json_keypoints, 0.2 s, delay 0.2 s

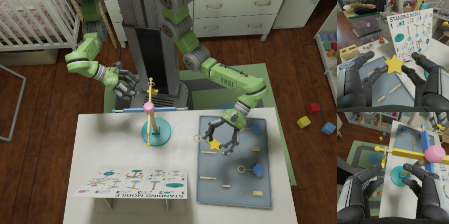R 336 52 267, -7 71 -70, 93 31 22, 45, tips 18 -31 146, 18 30 146, -18 30 146, -18 -30 146. L 509 425 243, 79 -42 -45, -46 -89 3, 82, tips 19 49 147, 18 -49 147, -18 -17 146, -18 27 147. Base. Camera 808 357 1201, -38 -14 -91, -20 98 -7
{"right": {"points": [344.4, -33.0, 351.1, 305.8, 41.8, 259.6, 366.5, 61.9, 273.9], "thumb": [18.1, -31.1, 146.3], "index": [18.4, 30.4, 146.2], "middle": [-18.4, 30.2, 146.5], "ring": [-18.4, -30.3, 146.2]}, "left": {"points": [414.3, 476.2, 296.9, 485.2, 379.9, 244.6, 532.5, 470.8, 241.8], "thumb": [18.7, 49.3, 146.7], "index": [18.4, -49.1, 146.7], "middle": [-18.4, -16.9, 145.9], "ring": [-18.4, 26.8, 147.1]}, "base": [0.0, 0.0, 0.000]}

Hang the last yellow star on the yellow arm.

{"right": {"points": [394.9, -35.3, 436.4, 368.0, 43.3, 343.8, 419.2, 69.9, 374.7], "thumb": [18.1, -31.2, 146.3], "index": [18.4, 30.4, 146.1], "middle": [-18.4, 30.2, 145.9], "ring": [-18.4, -29.9, 146.2]}, "left": {"points": [459.5, 398.9, 341.0, 522.3, 293.9, 295.8, 578.7, 379.2, 291.7], "thumb": [18.7, 49.5, 146.7], "index": [18.4, -49.1, 147.1], "middle": [-18.4, -6.6, 142.2], "ring": [-18.4, 17.1, 144.6]}}
